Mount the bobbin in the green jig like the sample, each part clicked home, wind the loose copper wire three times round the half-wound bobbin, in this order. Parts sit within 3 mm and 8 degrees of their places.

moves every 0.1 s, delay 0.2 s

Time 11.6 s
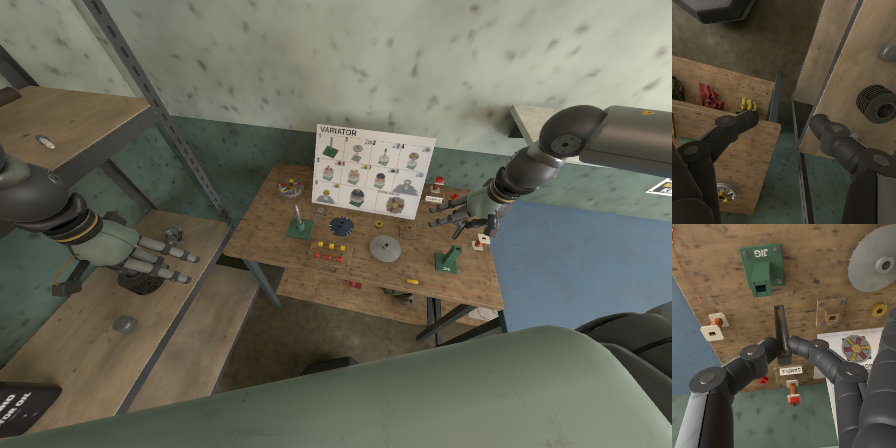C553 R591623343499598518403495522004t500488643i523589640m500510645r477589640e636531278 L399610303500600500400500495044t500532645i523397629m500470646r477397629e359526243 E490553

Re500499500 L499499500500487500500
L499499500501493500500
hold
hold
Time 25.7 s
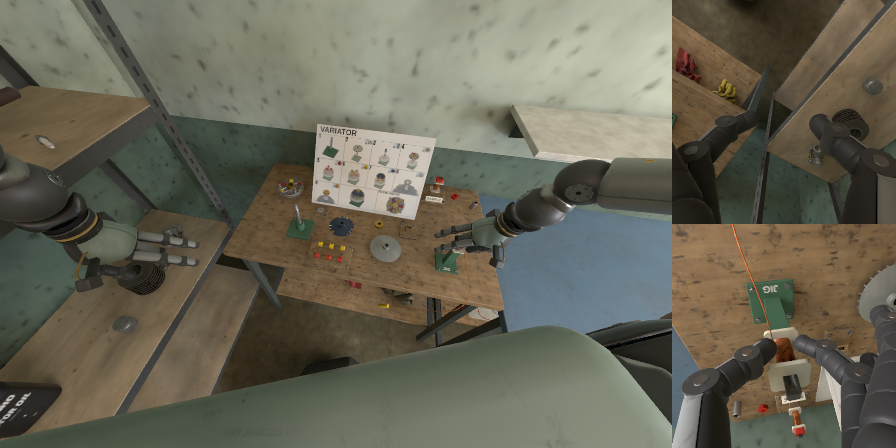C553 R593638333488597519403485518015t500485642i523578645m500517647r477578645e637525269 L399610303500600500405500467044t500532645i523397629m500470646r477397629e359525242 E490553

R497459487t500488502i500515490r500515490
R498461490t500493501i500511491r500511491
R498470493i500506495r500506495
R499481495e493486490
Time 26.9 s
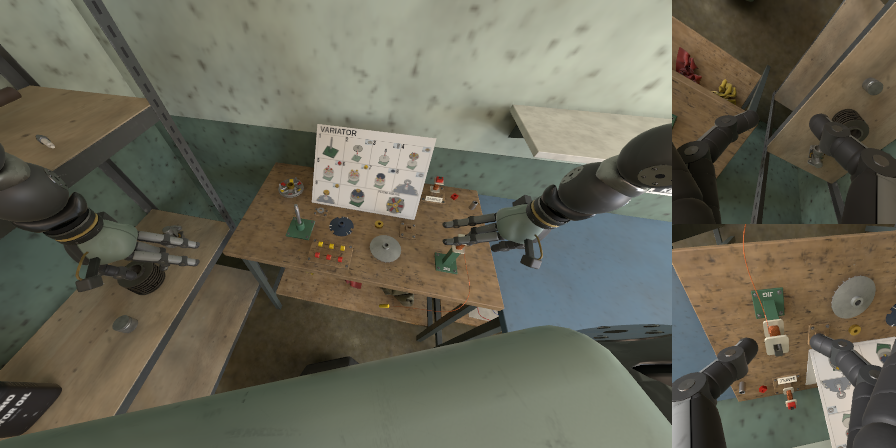C553 R591615323488597519403485518046t500468645i523600632m500531647r477600632e630503254 L399610303500600500405500467044t500532645i523397629m500470646r477397629e359525243 E490553

B503493485
Ri500503497r500503497 B504489476
B505485468
Ri500501499r500501499 B506481460
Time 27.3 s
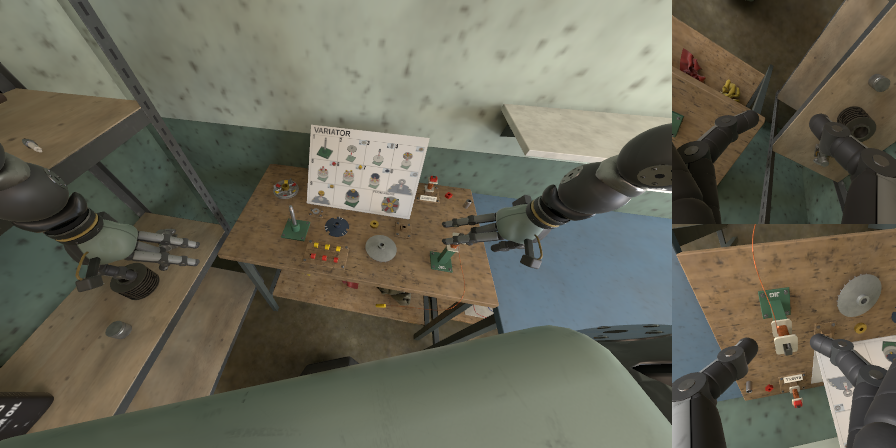C553 R591615323489597519403485518046t500468645i523601630m500531647r477601630e630503256 L399610303500600501405501467044t500532645i523397629m500470646r477397629e360525242 E490553

B507478453
B508475446
B508473441
B509470434
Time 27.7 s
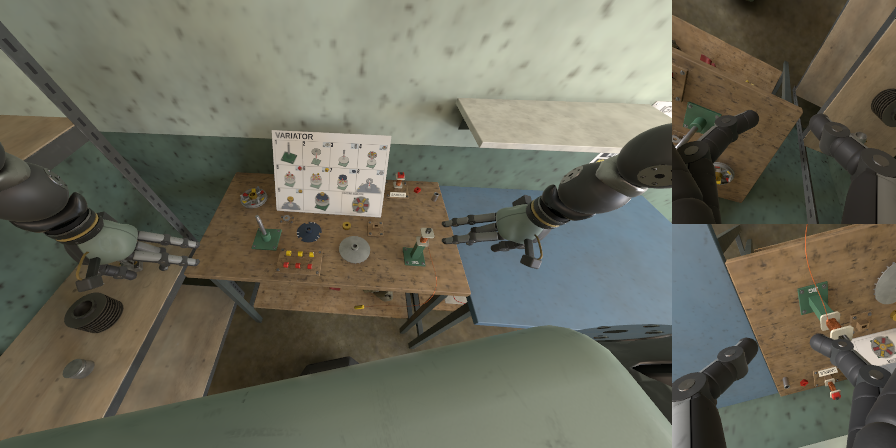C553 R591615323489597519403485518046t500468645i523603629m500531647r477603629e628503256 L399610303500600500405500467044t500532645i523397629m500470646r477397629e358525239 E490553

B509468431
B510466426
B510464423
L501499498 B511462419
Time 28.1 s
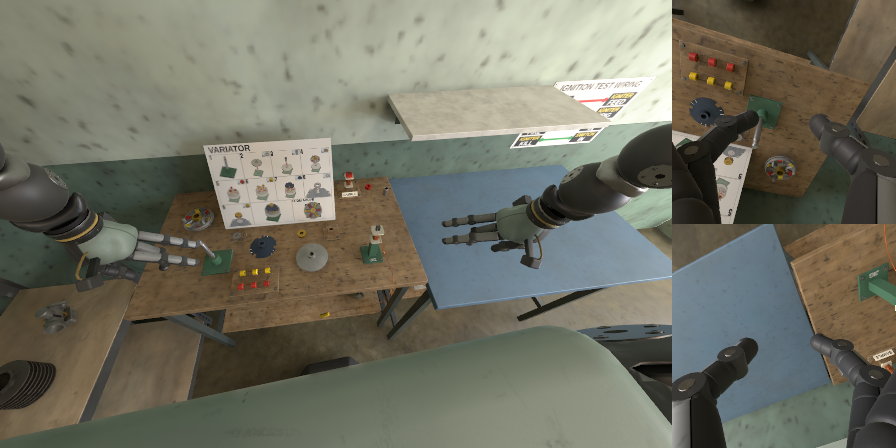C553 R591615323489597519403485518046t500468645i523603629m500531647r477603629e627503256 L399610303500600500405500467044t500532645i523397629m500470646r477397629e358525238 E490553

B511463420
B511462418
B510463420
B510462418
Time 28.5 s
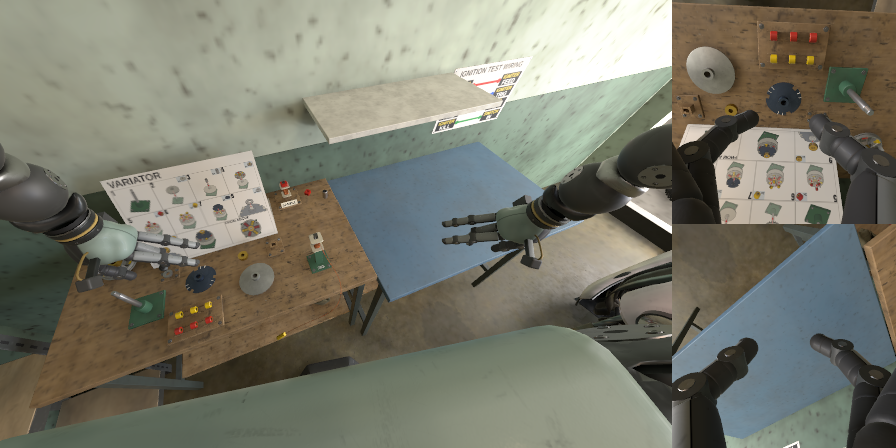C553 R591615323488597519403485518046t500468645i523603629m500531647r477603629e627503256 L399610303500600500405500467044t500532645i523397629m500470646r477397629e357525237 E490553

B510464422
B510465424
B510467428
R499499498 B510468432
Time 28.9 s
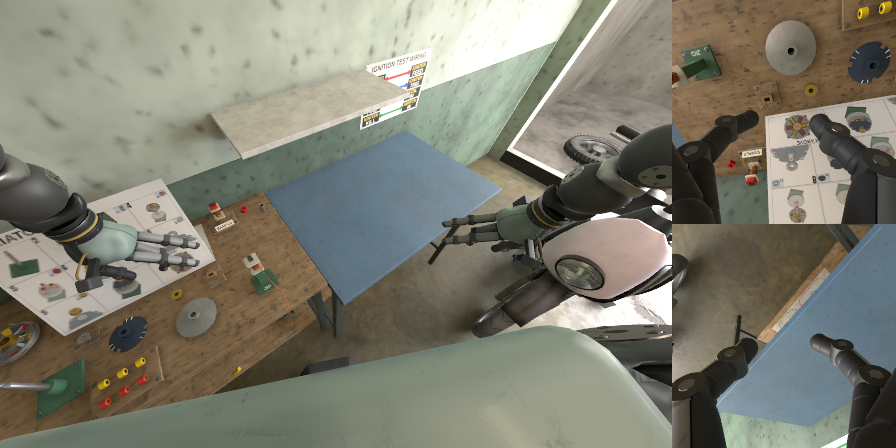C553 R591615323488597519403485518046t500468645i523603629m500531647r477603629e627503256 L399610303500600500405500467044t500532645i523397629m500470646r477397629e357525237 E490553

B509470436
B508473442
B507477448
B506480456
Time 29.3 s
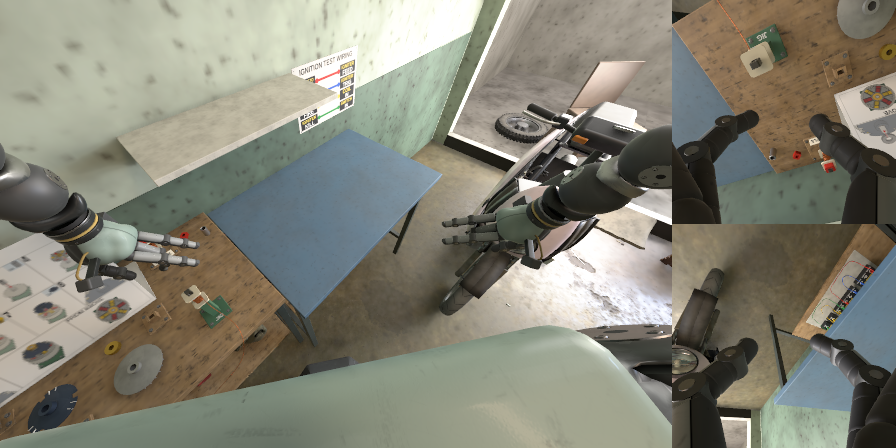C553 R591615323488597519403485518046t500468645i523603629m500531647r477603629e627503256 L399610303500600500405500467044t500532645i523397629m500470646r477397629e357525238 E490553

B505483463
B505487471
B504491480
B502494488
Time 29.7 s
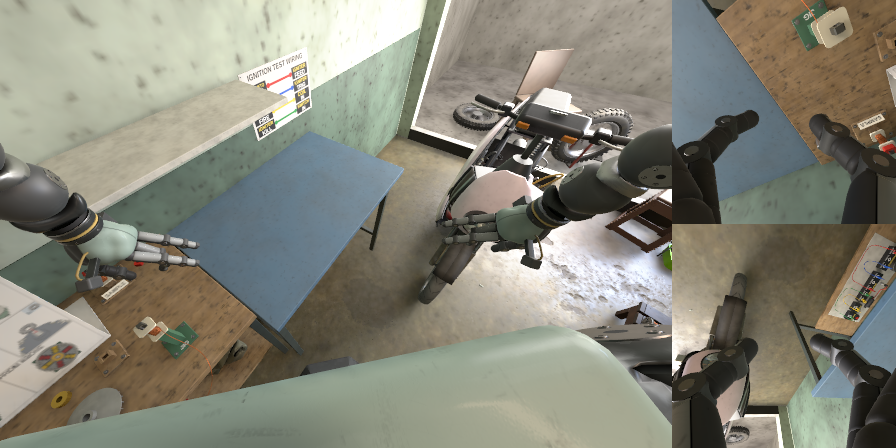C553 R590615323488597519403485518046t500468645i523603629m500531647r477603629e628503255 L398610303500600500405500467044t500532645i523397629m500470646r477397629e358525241 E490553

hold
hold
hold
hold
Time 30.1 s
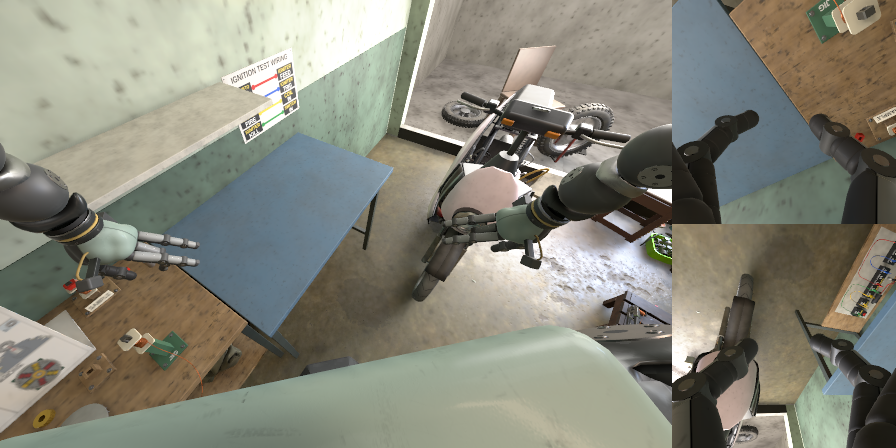C553 R590615323488597519403485518046t500468645i523603629m500531647r477603629e629503254 L398610303500600500405500467044t500532645i523397629m500470646r477397629e359525242 E490553

hold
hold
hold
hold
